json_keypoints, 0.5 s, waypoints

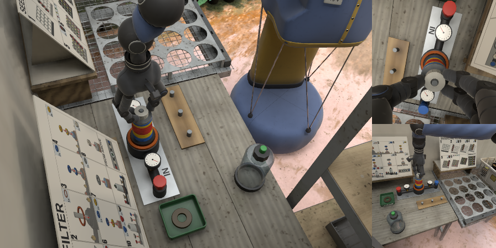R 665 -766 194, 0 1 -100, 45 -89 -1, 28, tips 0 -26 176, 15 24 177, -15 24 177. Base. Camera 1248 -737 981, -56 9 -82, 7 100 7
{"arm": {"points": [665.3, -766.5, 313.6, 653.9, -744.4, 193.8, 675.5, -787.0, 193.4], "thumb": [0.0, -26.5, 176.1], "index": [15.2, 23.9, 177.1], "middle": [-15.2, 23.6, 177.1]}, "base": [0.0, 0.0, 0.000]}

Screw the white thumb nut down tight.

{"arm": {"points": [666.1, -767.5, 313.4, 644.7, -748.6, 193.6, 686.3, -785.3, 193.2], "thumb": [0.0, -30.8, 176.3], "index": [15.2, 28.2, 177.2], "middle": [-15.2, 28.1, 177.1]}, "base": [0.1, 0.0, 0.000]}
